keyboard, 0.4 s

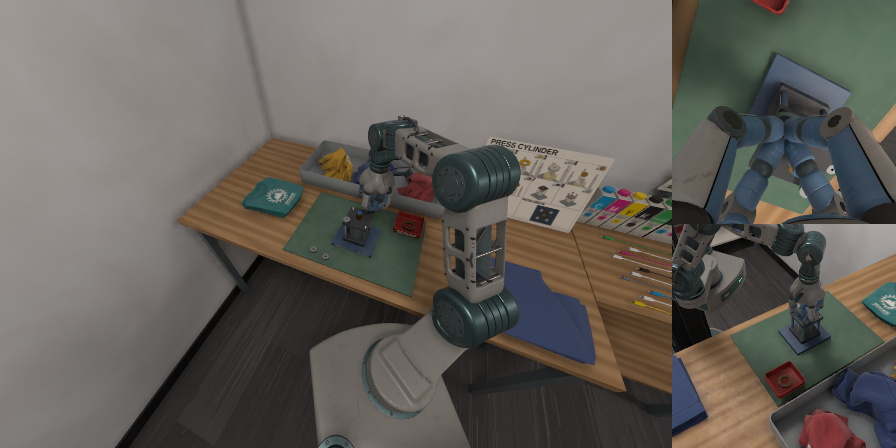R 129 563 561, 0 100 0, -65 0 -76, 5, tips 0 -12 156, 11 0 156, 0 12 156, -12 0 156. Base. Camera 734, 0 76 65, 100 0 0

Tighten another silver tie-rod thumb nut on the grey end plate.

> f7 q23 x5
